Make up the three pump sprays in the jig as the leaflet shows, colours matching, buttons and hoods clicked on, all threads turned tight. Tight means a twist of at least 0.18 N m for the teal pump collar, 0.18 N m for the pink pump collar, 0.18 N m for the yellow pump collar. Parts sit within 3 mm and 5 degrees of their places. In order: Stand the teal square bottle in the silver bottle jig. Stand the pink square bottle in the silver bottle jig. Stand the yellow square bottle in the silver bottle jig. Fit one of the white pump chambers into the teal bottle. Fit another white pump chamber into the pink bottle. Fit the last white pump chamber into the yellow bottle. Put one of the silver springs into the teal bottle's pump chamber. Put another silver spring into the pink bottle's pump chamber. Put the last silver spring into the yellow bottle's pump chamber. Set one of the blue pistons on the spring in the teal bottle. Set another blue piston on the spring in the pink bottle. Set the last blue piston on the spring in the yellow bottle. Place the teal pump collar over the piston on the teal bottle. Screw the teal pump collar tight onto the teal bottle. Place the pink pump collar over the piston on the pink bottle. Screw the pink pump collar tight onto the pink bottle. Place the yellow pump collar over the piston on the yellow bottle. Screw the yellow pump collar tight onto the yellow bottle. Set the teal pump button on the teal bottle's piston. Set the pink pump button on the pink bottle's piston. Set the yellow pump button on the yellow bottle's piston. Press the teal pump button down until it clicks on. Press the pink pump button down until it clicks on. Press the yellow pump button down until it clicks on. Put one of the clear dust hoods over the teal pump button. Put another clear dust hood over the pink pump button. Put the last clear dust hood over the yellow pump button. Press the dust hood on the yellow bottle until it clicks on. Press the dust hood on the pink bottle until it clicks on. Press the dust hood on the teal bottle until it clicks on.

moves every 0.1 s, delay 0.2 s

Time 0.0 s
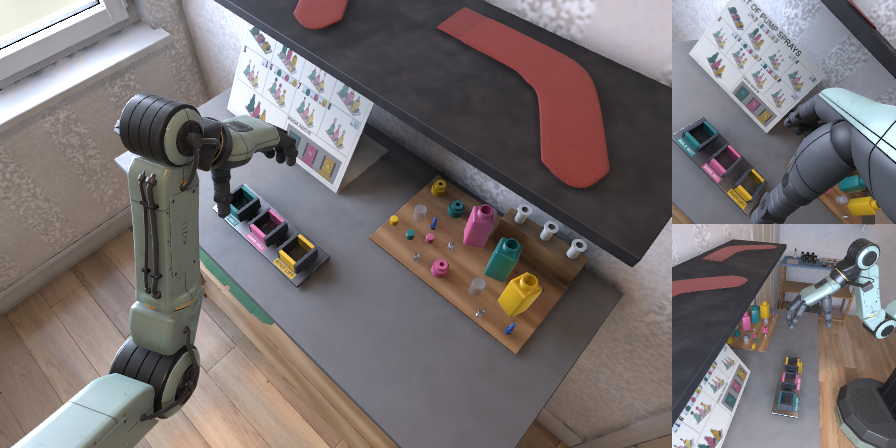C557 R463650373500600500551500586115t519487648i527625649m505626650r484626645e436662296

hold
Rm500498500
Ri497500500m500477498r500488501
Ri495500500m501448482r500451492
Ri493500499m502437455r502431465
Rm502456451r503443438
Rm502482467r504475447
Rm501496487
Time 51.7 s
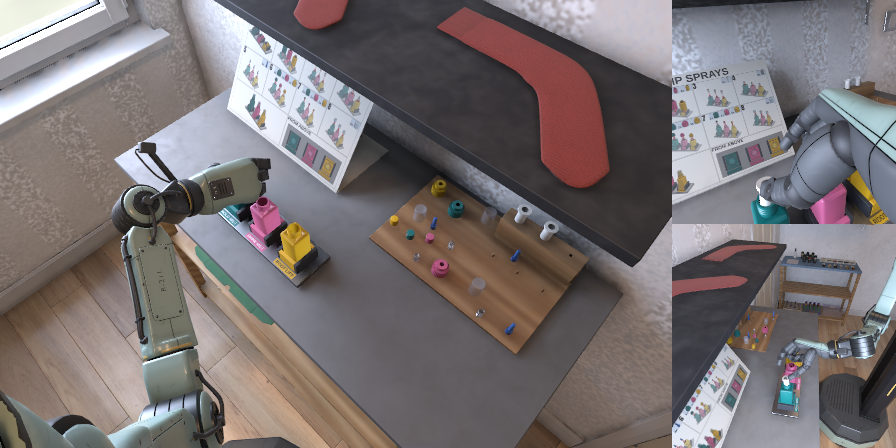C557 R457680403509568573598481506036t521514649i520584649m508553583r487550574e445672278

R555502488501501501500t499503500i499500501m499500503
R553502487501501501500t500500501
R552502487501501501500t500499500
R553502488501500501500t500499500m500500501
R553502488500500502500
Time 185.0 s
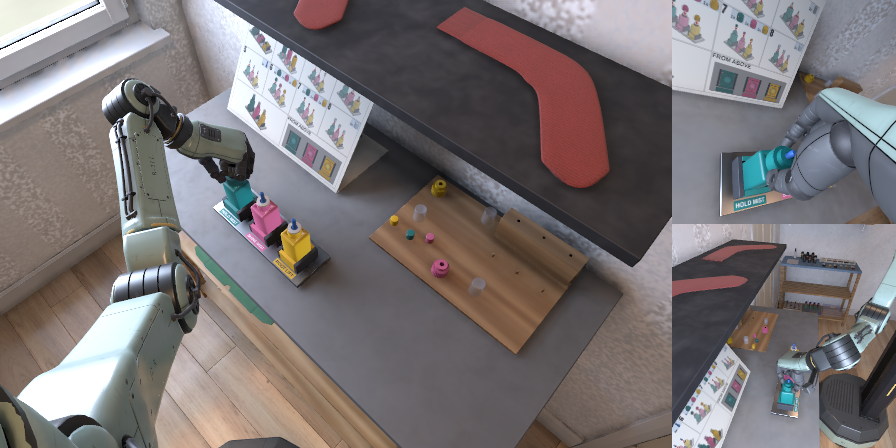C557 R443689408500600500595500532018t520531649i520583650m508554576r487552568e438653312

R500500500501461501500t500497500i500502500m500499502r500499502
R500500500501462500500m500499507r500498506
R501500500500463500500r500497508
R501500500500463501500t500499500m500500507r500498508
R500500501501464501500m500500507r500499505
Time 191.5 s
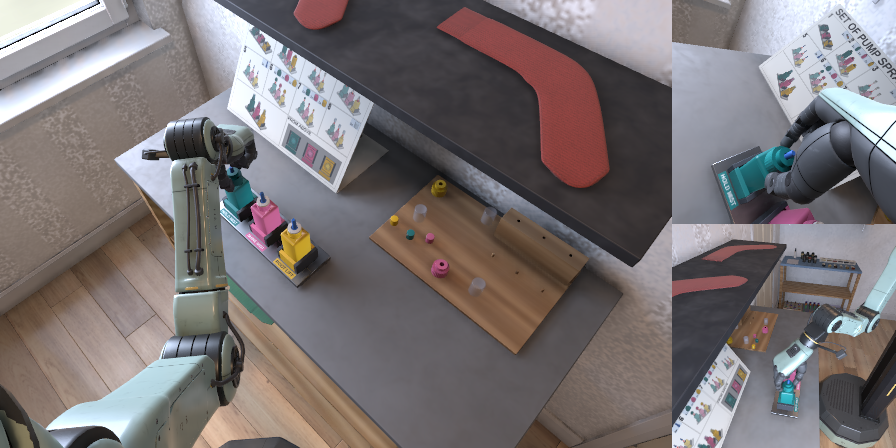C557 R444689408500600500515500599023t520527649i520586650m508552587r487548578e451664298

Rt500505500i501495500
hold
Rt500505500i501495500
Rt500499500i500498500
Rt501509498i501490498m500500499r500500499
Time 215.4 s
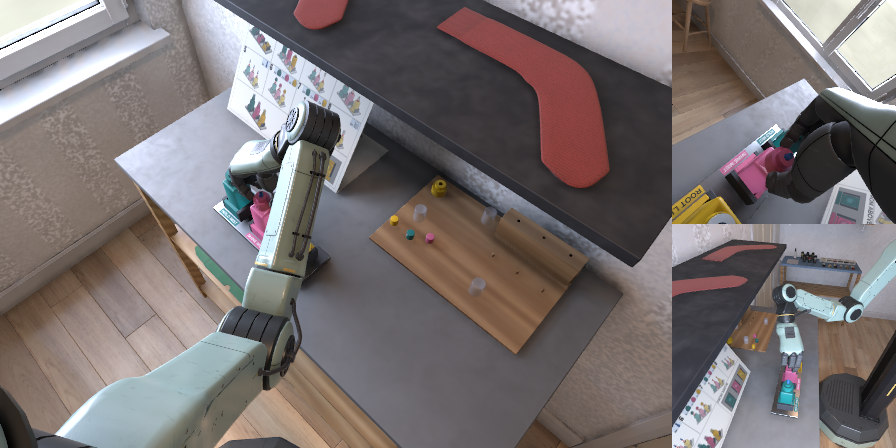C557 R460688391500600500409500540018t519530649i520583650m508552589r487548579e470658305

R500500500500502500500t501506498i501493498m500500499r500500499
R500500500500503500500t501512497i502488497m500500496r500500496
R500500500500506500500t501515496i502485496
R500500500500516500500m500500496r500500496
R500500499500527500500t501515496m500500496r500500497
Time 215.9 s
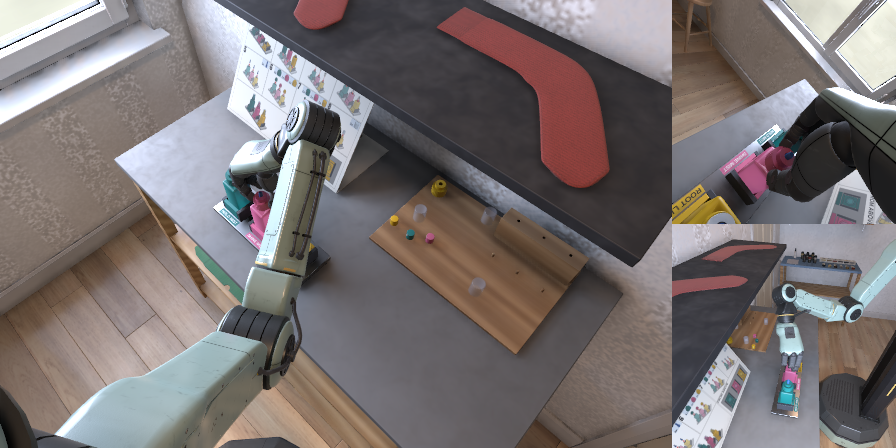C557 R460688391500600500409500542016t519531648i520580650m508552588r487549578e470659304

R500500499500535500500t502515497r500500497
R500500500500539500500m500500496r500501497
R500500500500539500500
R500500500501538500500m500500496r500501497
R500500500501538499500
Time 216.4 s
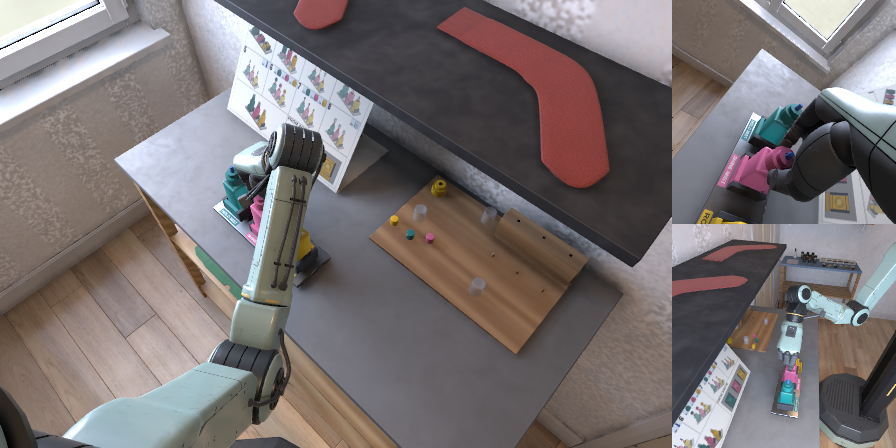C557 R460688391500600499449500586015t519532648i520580650m508552581r487549572e464667291

R500500499500538499500m500501497r500501497
R500500499500537499500
R500500500500537499500
R500500500500537499500
R500500500500537499500
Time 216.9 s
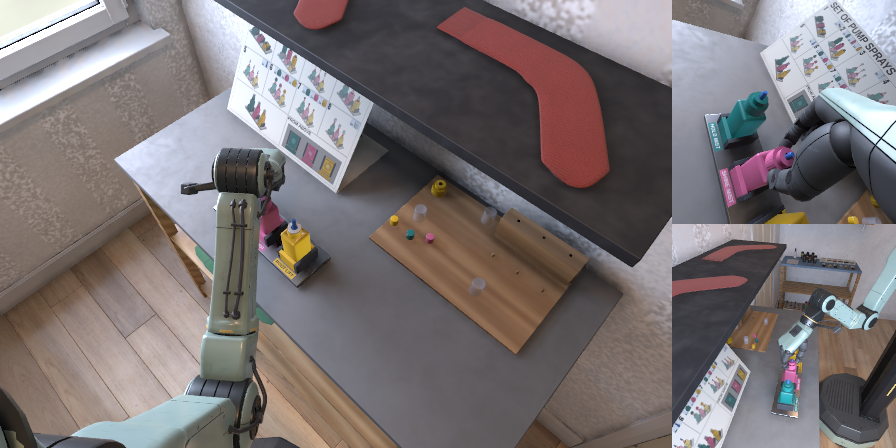C557 R460688391499600500511500599015t519532649i520580650m508553577r487551568e457670284

R500500500499538500500
R500501500499539500500
R499501500499541499500
R499500500499540499500
R500500500499536500500
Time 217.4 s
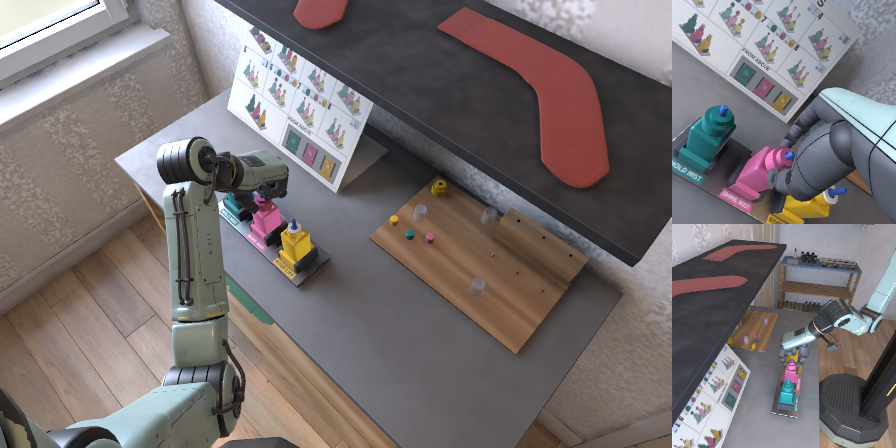C557 R461689391499600501574500567016t519532649i520580650m508553576r487551568e450668290

R500500499499526500500
R500500499499512499500
hold
R500500499499500500500
hold
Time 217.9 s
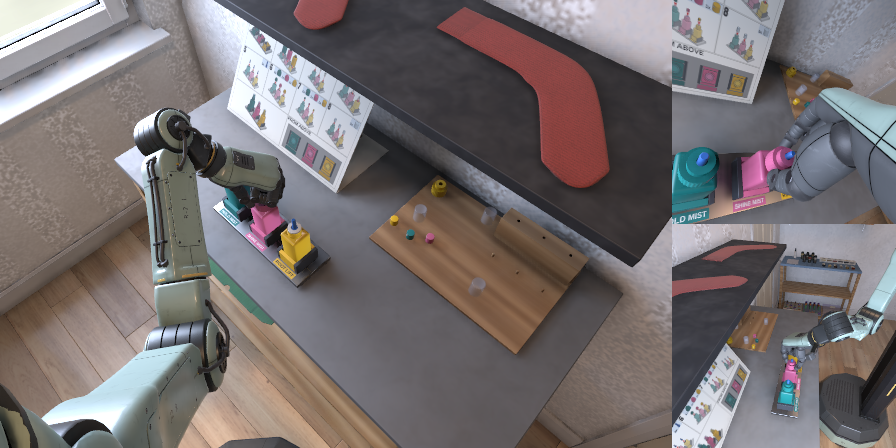C557 R461689391500600500598500519016t519532649i520580650m508553576r487551568e446661301

R500500500
R500500500500499500500t501507498i501493498r500501500
R500500500500497500500t499500500i500499500r500499500
R500500500500490500500t500499500i500501500r500499500
R500500500500481500500
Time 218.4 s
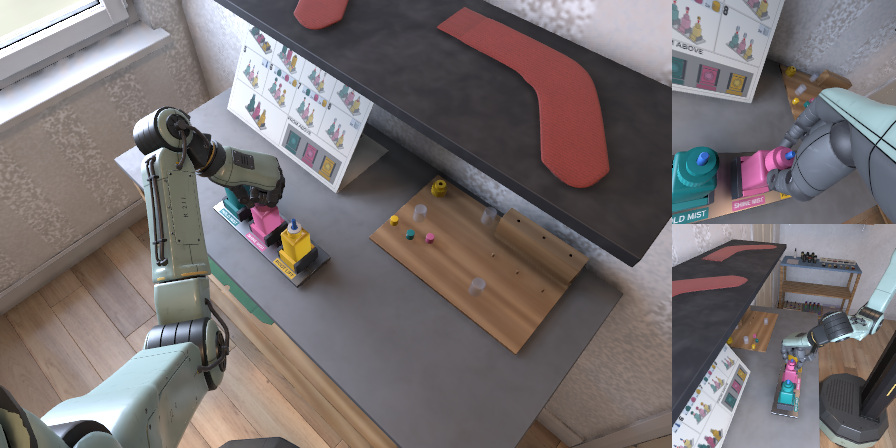C557 R461689391500600500598500520016t519532648i520580650m508553576r487551568e446661301

R500500500500472500500t500499500i500501500r500501500
R500500500500464500500i500501500
R501500500500460501500t500497500i500503500
R501500500501460501500t500497500
R500500500501462500500m500499503r500499502
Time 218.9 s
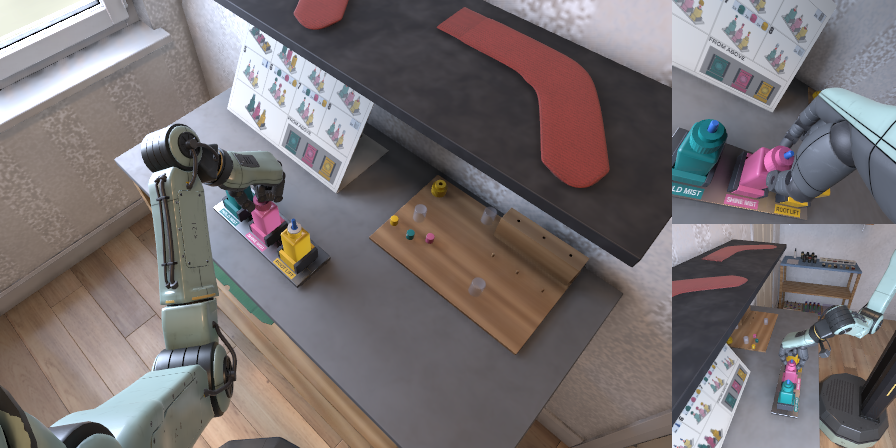C557 R460689391500600499577501564019t519530649i520583650m508553576r487551568e450668290

R500500500501462500500m500499507r500499506
R500499500501462501500m500500507r500499506
R500500500500463501500m500500508r500499507
R500499500500463501500m500500506r500499506
R500499501500463501500
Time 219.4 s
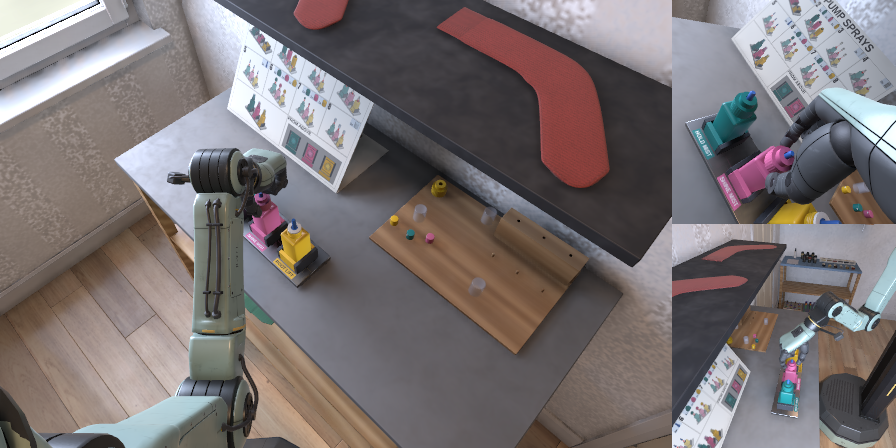C557 R460689391501600500521500598023t519527649i520585650m508552582r487550573e456670284

R500500501500462501500i499500500m500500502r500500502
R500500500500462501500r500500501
R501500500500461501500
R501500500499460501500m500501501
R500499500499463501500
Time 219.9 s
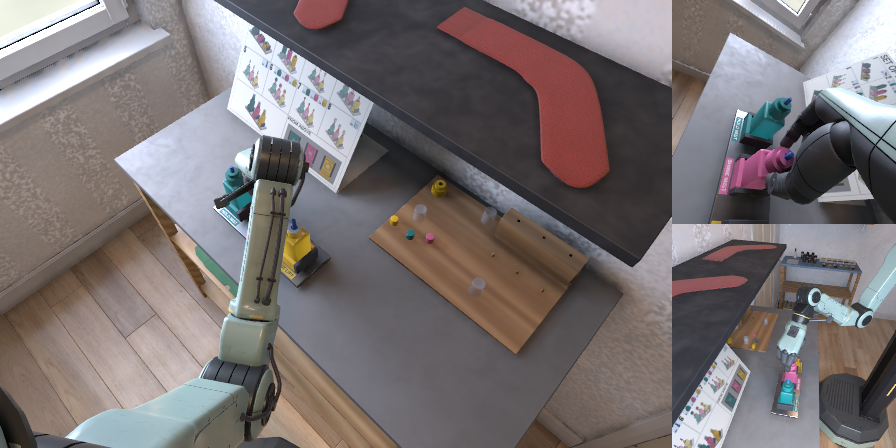C557 R460689391501600500445500584023t519527649i519586650m508552589r487549579e465666293

R499499500499468501500
R500499500499481500500
R500499500500494500500
R500500499
hold
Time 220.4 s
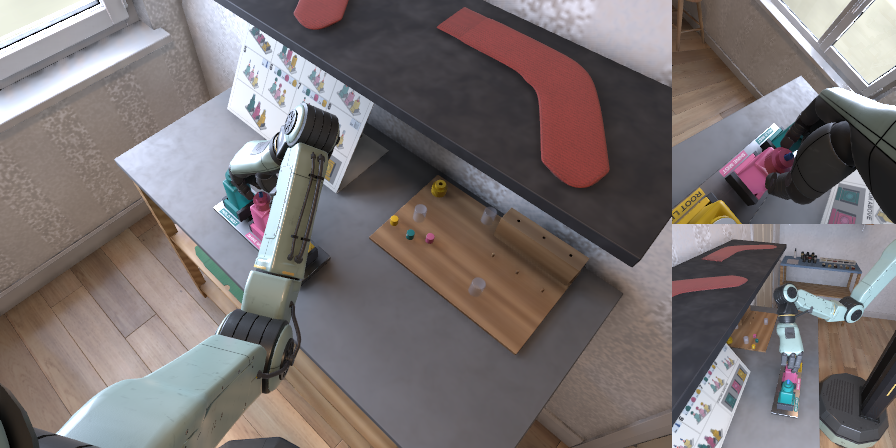C557 R460688392500600500410500544023t519527649i519586650m508553589r487549579e470659304

Rt500502500i500498500
R500500500499498500500t501505500i501495500
R500500500500496500500i501495500
R499500500500496500500t500504500i500495500
Rt500501500i500499500
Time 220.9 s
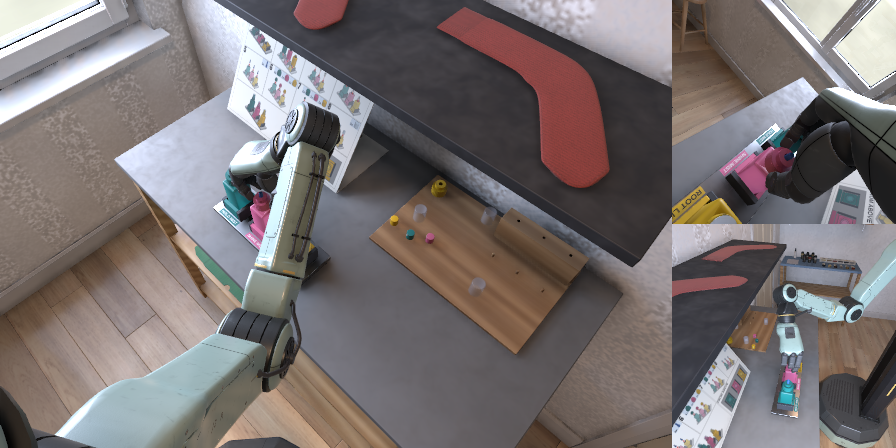C557 R460688391500600500409500542018t520530649i520583650m508553589r487549579e470659304

R500500500500501500500t500506499i501494499m500500499r500500499
R500500501500502500500t501512497i502488497m500500496r500500496
R500500500500503500500t501515496i502485496
R500500500500506500500m500500496r500500496
R500500500500516500500t501515496i502485496m500500496r500500497
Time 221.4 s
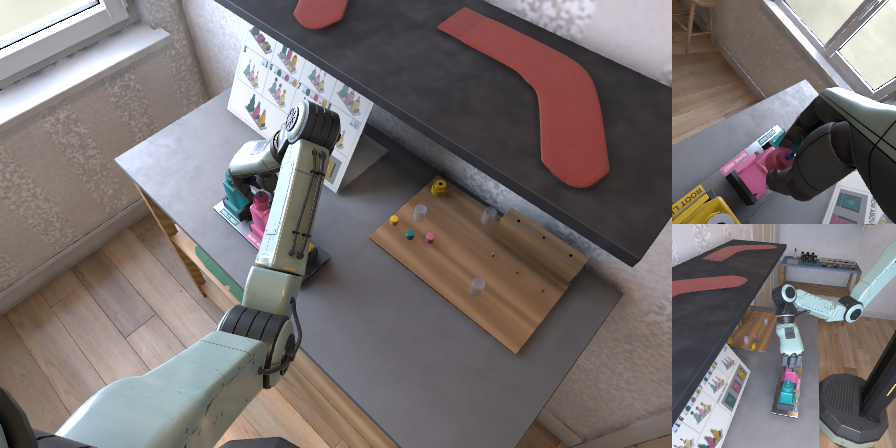C557 R460689391500600500409500542015t520532648i521580650m508553587r487549577e470659304

R500500500500527500500m500500496r500500497
R500500499500535500500m500500496r500501497
R500500499501539500500
R500500500501539500500t503515497m500500496r500501497
R501500500500538499500
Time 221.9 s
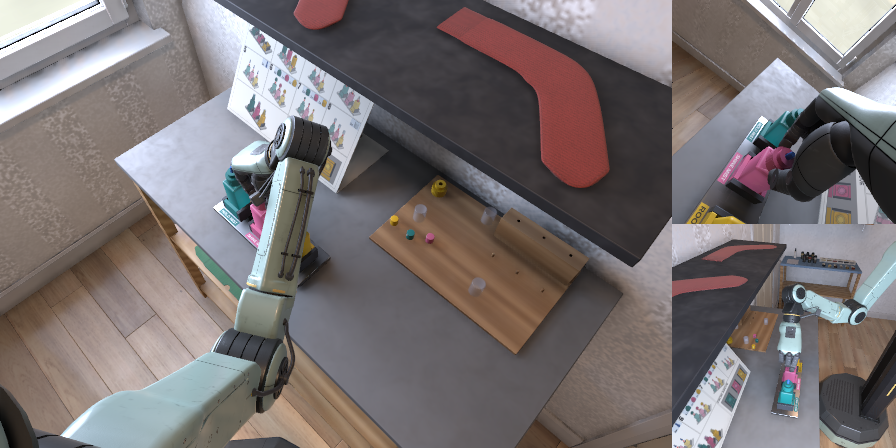C557 R460689391500600499437500577015t518533648i521580650m508553581r487549571e465666293

R500500500500537499500m500501497r500501497
R500500500500537499500
R500500500500538499500
R500501500500538499500
R500501499500537499500
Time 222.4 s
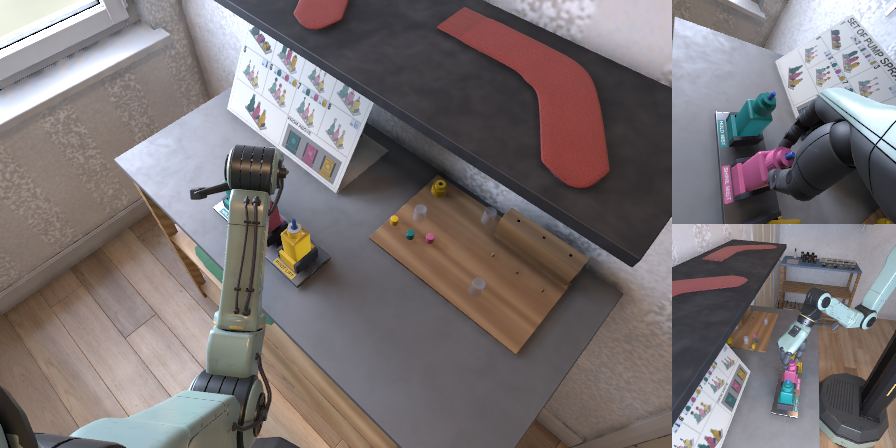C557 R460689391500600499497501600015t518532649i521580650m508554576r487551568e459670285

R500500499500537499500
R500500500500537500500
R500501500499539500500t504515496r500501500
R500501500499541499500
R499501500499540499500
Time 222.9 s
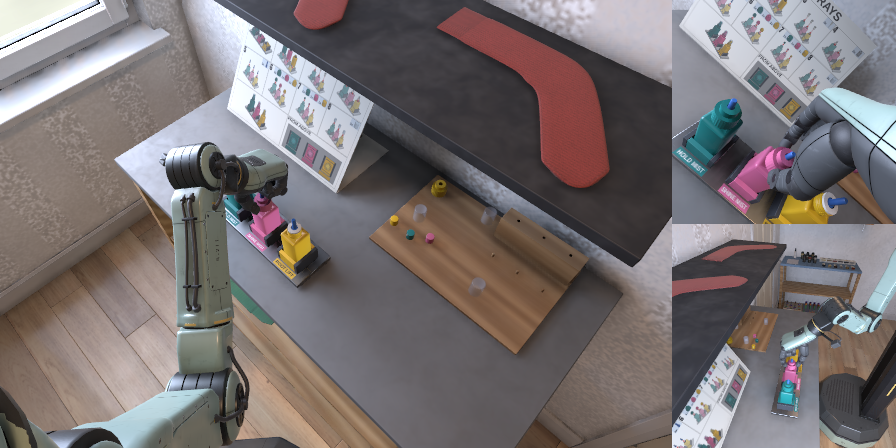C557 R461689391499600500569500573015t519532649i521580650m508554576r487551568e450668290

R499500500499536500500
R500500499499526500500
R500500499499512500500
R500500499499503500500t502513497i501487497m500500499
Rt502508498i500492498
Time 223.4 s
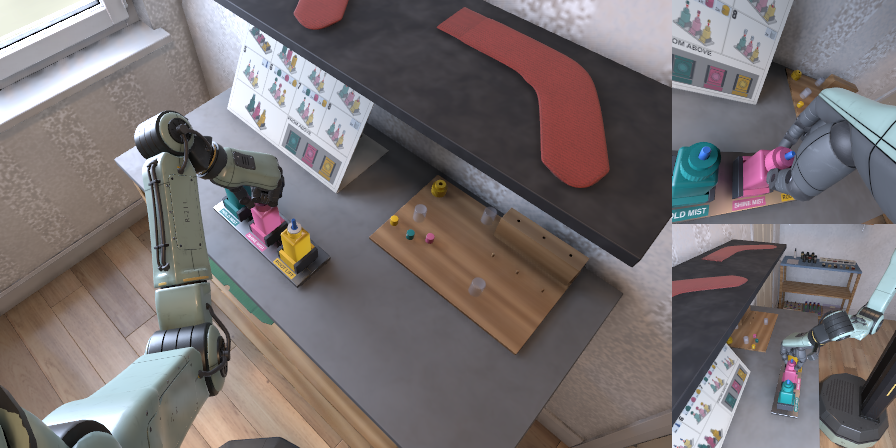C557 R460689391500600501598500519015t520533648i521580650m508554576r487552568e446661301

R500500500t502506499i500493499
Rm500500501
R500500500500499500500t501504499i501496499
R500500500500497500500t500501500i500500499m500500499
R500500500500490500500t499500500i500501500m500500499
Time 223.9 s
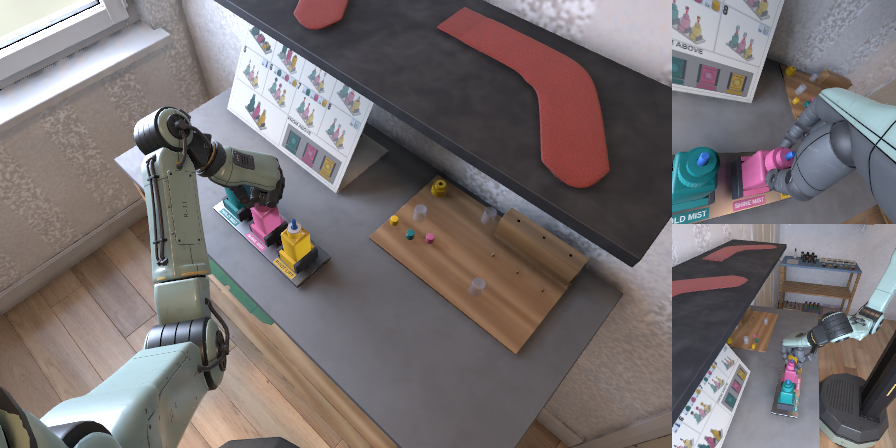C557 R461689391500600500598500519017t520531649i520580650m508554576r487552568e446661302

R500500500500481500500
R500500500500472500500t500499500i500501500
R500501499500464500500
R500500499501460500500t500496500i500503500
R500500500501460501500
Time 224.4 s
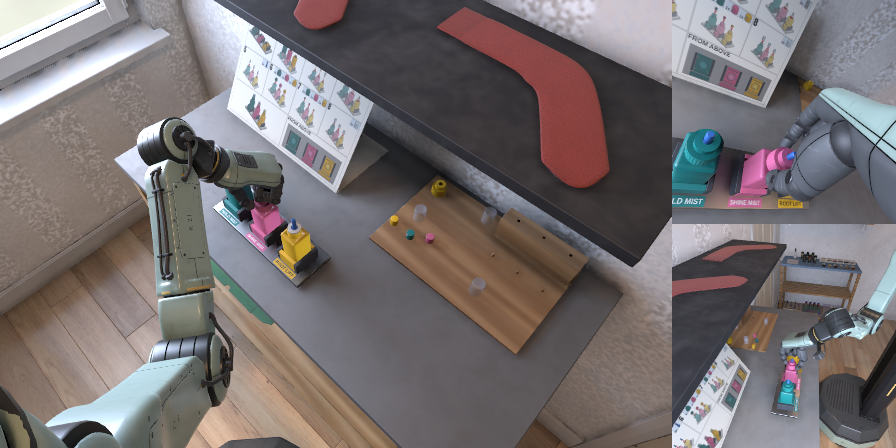C557 R460689391500600499586500551019t520530649i520583650m508554575r487552568e449666293

R501500501500462501500m500499505r500498504
R501500501501462500500m500498508r500499506
R500500500501463500500m500498509r500499506
R500500499500464501500m500500508r500499506
R500499500500464501500m500501506r500499505
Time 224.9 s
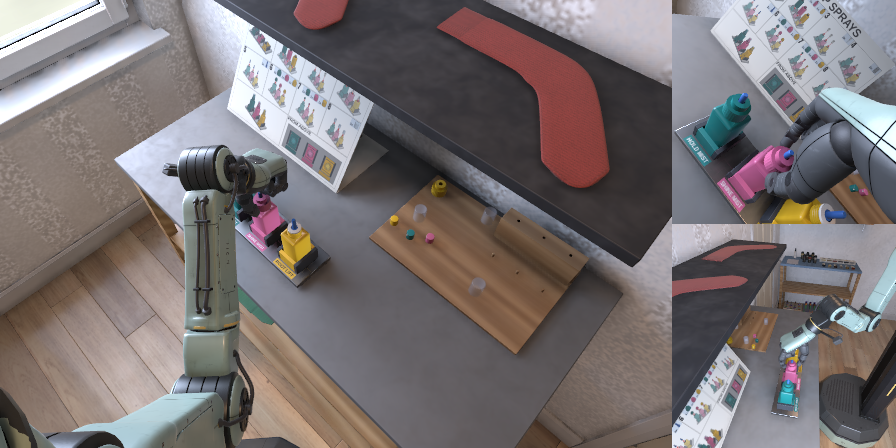C557 R460689391501600500529500596023t520527649i520585650m508552582r487550572e456670284

R500499501500463501500m500500503r500499504
R500500501500462501500m500500502r500499503
R500500501500462501500
R501500500500461501500
R501499500500460501500
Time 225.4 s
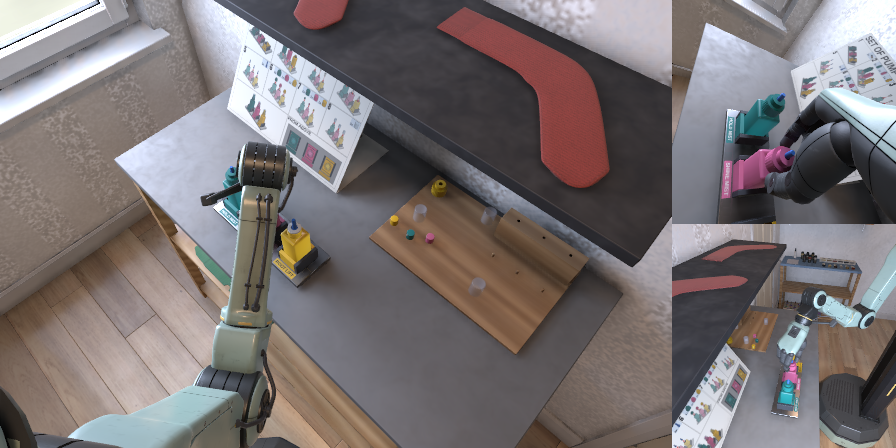C557 R460689391501600500460500591023t520527649i520586650m508552589r487548579e463667290

R500499500499463501500
R500499500499467501500
R500499500499479501500
hold
hold
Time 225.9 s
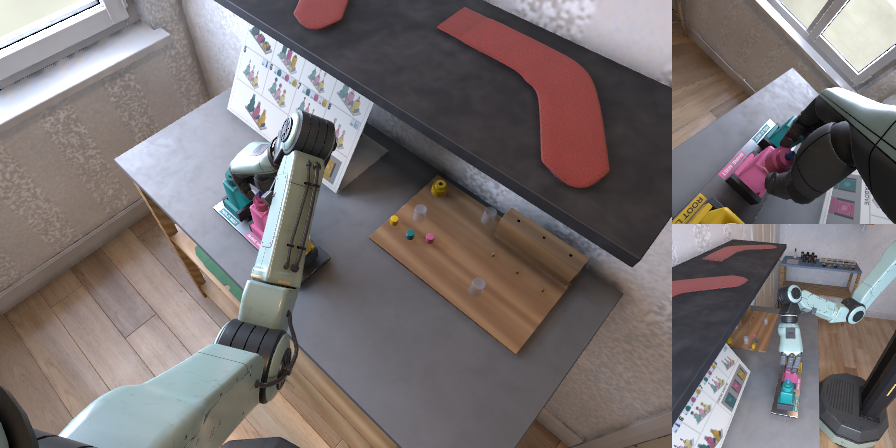C557 R460689391500600500413500549023t520527649i520586650m508552589r487548580e469660302

hold
R500500500500498500500t500502500i500498500
R500501501500496500500t500505500i500494500
R500501500500497500500
Rt499505500i500494500
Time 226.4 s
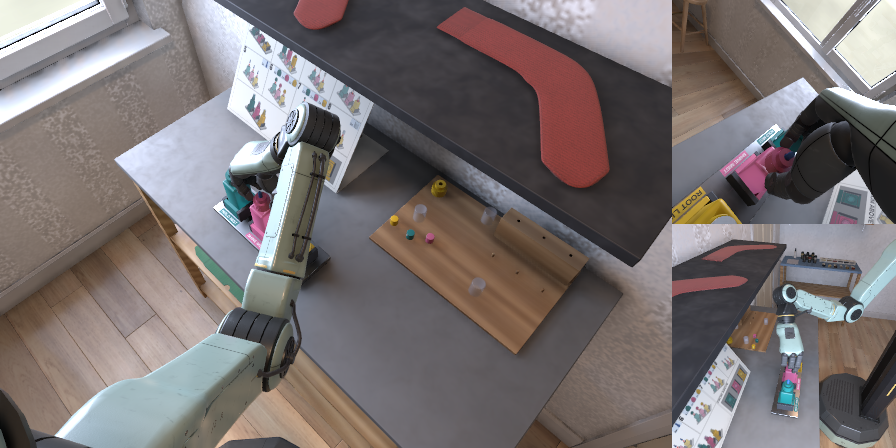C557 R460689391500600500410500543022t520527649i520585650m508552589r487548580e470659304

R500499500t499501500i500498500
R500499500500501500500t500506498i501493498m500501499r500500499
R500500500500503500500t501512497i502487497m500500496r500500496
R500500500500506500500t502516496i502485496
R500500500500516500500m500500496r500500496
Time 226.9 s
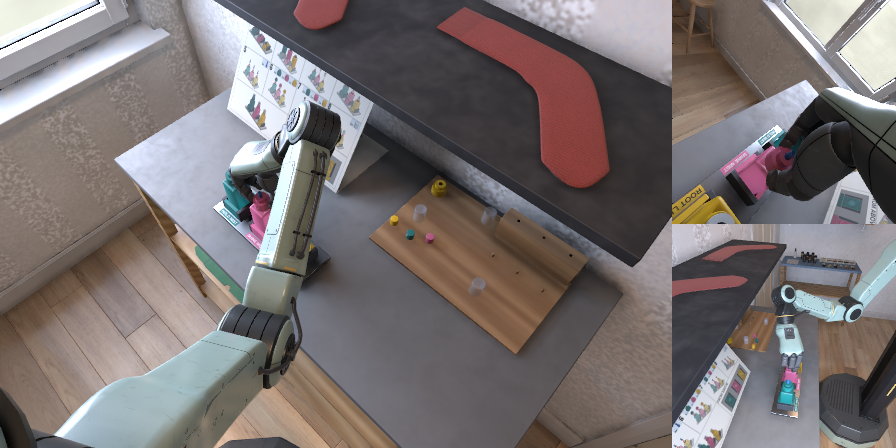C557 R460689391500600500409500541016t519531649i520580650m508552588r487548579e470659304

R500500500500528500500t502516496i502485496m500500496r500500497
R500500499500535500500m500500496r500500497
R500500499500539499500m500500496r500500497
R500500500500540499500m500500496r500501497
R500500500501538499500
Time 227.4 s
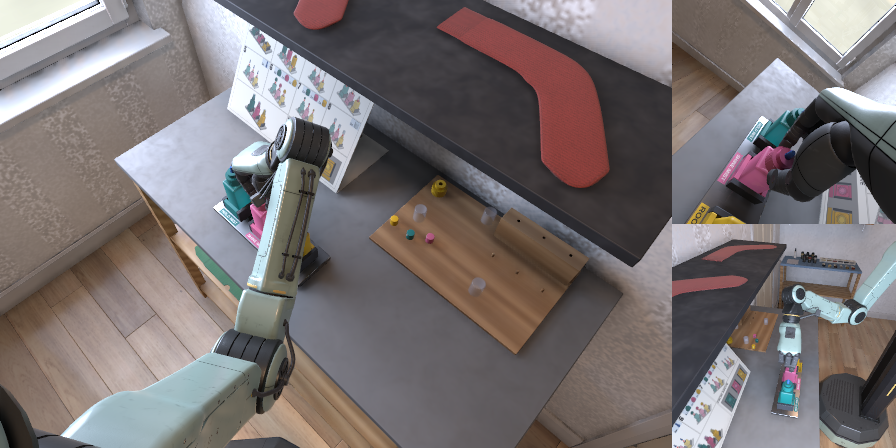C557 R460689392499600499431500572015t519532648i520579650m508552582r487548573e467664296

R500500499501537499500m500501497r500501497
R500500499500537500500
R500500500500537500500
R500501500500538499500m500501499r500502499
R500501500499538499500
